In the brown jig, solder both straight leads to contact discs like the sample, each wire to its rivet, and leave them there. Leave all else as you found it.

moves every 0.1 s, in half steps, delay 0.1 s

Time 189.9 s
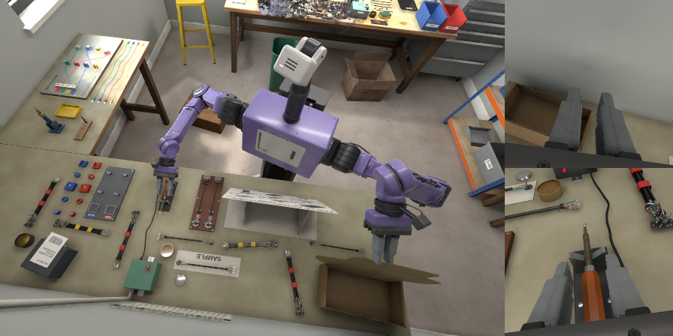C562 R413752345490554417401500511037e449723468 L590660264499560420400500501020e657676322

R518402443514502498540
R520398422517502498500
R518402402517506498500
R513408385516508499500
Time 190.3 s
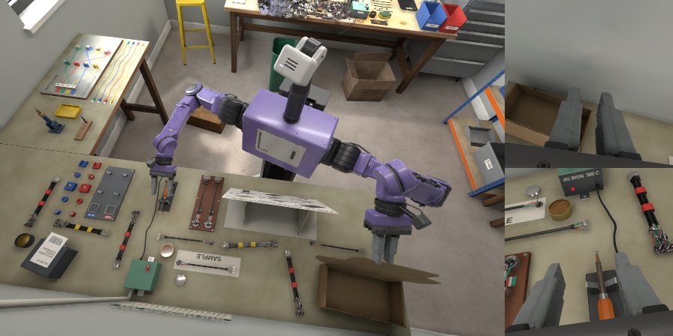C562 R415738336491560421401500512077e435715460 L591660265499560420400500501020e657676322

R510426372513510499500
R506450362507512499500
R503480359501510501500
R506514359496508501500
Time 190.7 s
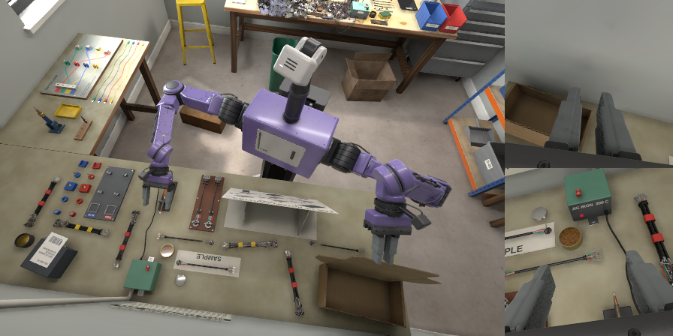C562 R417727317488565425401500517077e418690439 L590660265499560420400500501020e657676322

R514548368491502502500
R526578381487496501500
R534600401486490502500
R539612424486486499500
